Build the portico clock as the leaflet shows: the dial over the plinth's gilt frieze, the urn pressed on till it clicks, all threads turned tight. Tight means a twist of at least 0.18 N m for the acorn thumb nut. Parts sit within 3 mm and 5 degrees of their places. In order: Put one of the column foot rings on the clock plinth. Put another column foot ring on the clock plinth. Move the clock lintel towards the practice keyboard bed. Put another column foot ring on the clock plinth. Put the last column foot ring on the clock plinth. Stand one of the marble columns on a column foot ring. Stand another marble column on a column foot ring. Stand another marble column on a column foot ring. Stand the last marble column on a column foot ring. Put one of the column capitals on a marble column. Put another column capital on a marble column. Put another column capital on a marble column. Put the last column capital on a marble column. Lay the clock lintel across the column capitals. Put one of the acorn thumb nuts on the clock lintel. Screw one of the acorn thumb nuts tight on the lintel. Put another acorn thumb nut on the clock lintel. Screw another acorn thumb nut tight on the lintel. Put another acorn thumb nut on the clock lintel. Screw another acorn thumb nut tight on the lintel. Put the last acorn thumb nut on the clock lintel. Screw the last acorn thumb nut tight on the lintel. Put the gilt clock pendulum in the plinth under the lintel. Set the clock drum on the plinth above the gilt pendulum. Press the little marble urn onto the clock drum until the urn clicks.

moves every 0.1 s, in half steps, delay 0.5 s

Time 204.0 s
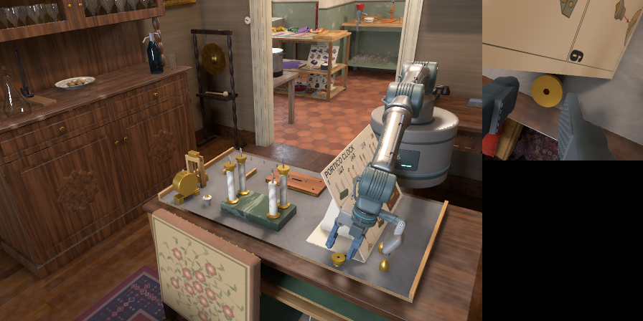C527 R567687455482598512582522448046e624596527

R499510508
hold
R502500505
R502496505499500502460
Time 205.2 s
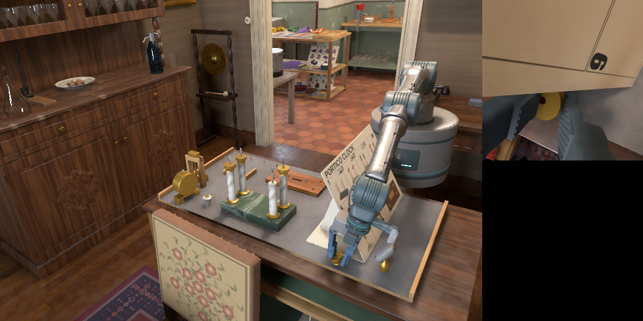C527 R565693456481597511582522447011e623601527

hold
hold
R501498503500500500500
hold
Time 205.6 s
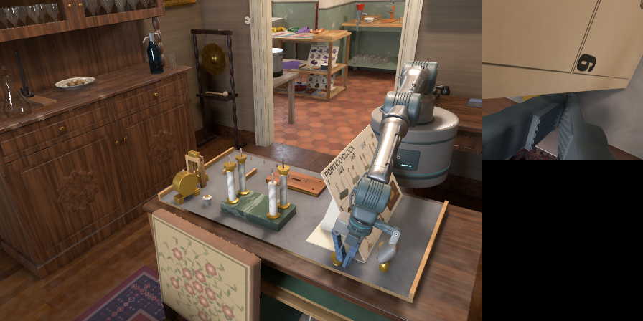C527 R565694456481597512582522448000e623603527

R501498503500500500495
R502498505
hold
hold
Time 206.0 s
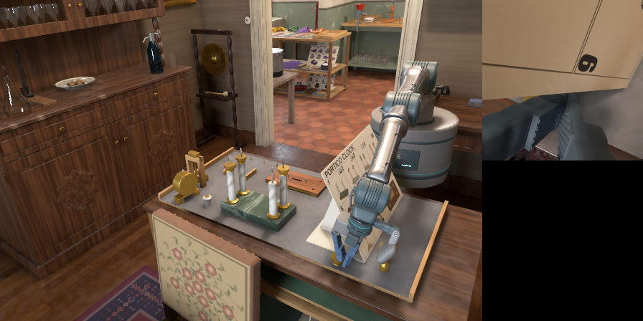C527 R565694456481597512582522447001e623603527

R504494506
R504492506
R505484504
R507478503
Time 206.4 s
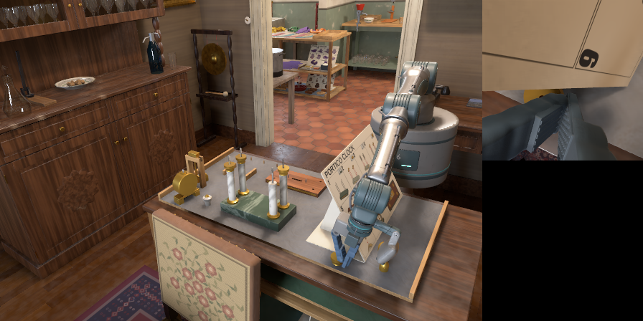C527 R565694456481597513582522448000e623603527

R507470503498502499500
R507464503496504498500
R505460504494510493500
R503462503492518488540
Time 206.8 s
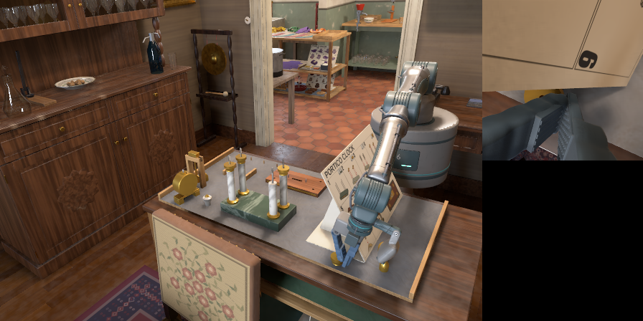C527 R565693456481597512582522448000e623601527

R500468504489526485540
R500474506488528486540
R499478508489522489525
R500484506490516492500
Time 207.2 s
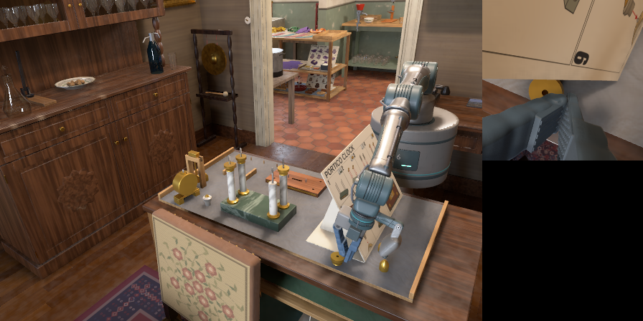C527 R566686455483598511581520444000e623594527

hold
hold
R503498503500500500500
hold
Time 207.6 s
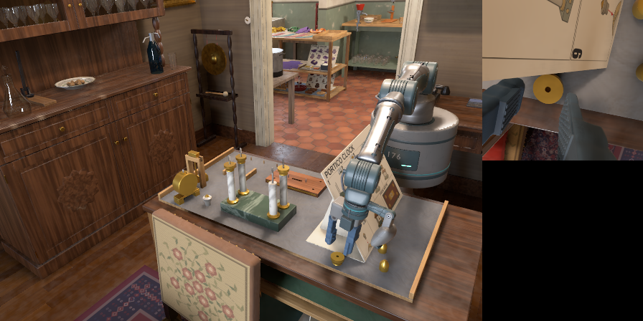C527 R566681456494600505571508430046e619591530

hold
R500500504500502500500
R500508504
R501518503500504500500
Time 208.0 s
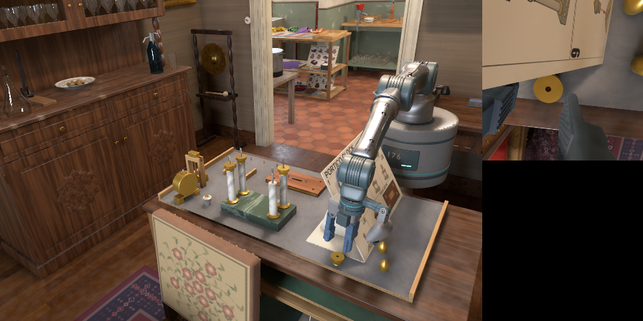C527 R566681456496600503568505427046e619590530

R503524503500506500500
R500530504
R500534504500502500500
R500536504500502500500
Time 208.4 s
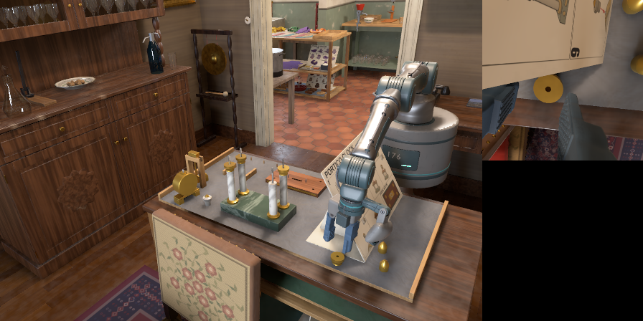C527 R565681456497600503568505427046e618592530

R502530505
R501524507
R503520508
R503514508
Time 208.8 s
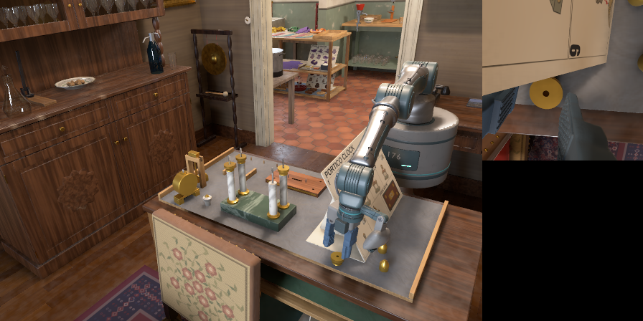C527 R565688455497600504565505425046e618599530

R501508507
R501502507
hold
hold
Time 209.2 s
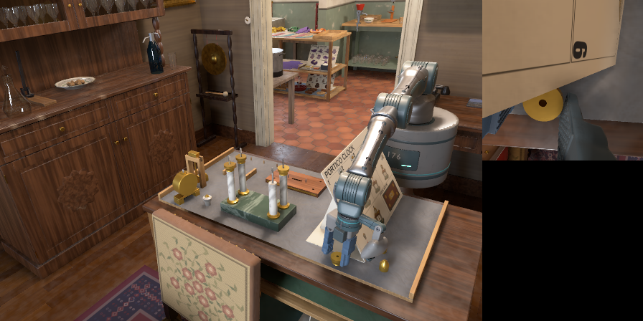C527 R565694456497600504565505424046e618605530

hold
R504496506500500500460
R504496506500500500460
R504498506500500500460
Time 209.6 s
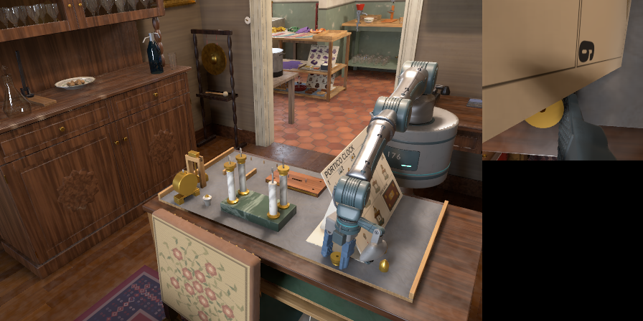C527 R564696456497600504565505424046e618607530

R504498506500500500490
R506498507500500500490
R506498507500500500490
hold
hold
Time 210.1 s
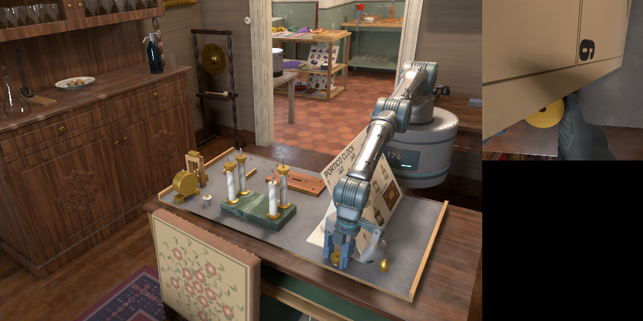C527 R564696456497600504565505424038e618609530

hold
hold
R505492509
R503484508
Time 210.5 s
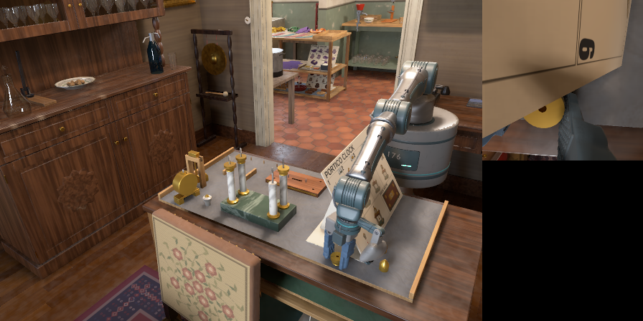C527 R564696456497600504565505424038e618610530

R500466506498498499500
R497448507500496500500
R488420508499494502500
R479404513500492504500
R464390518501488507500
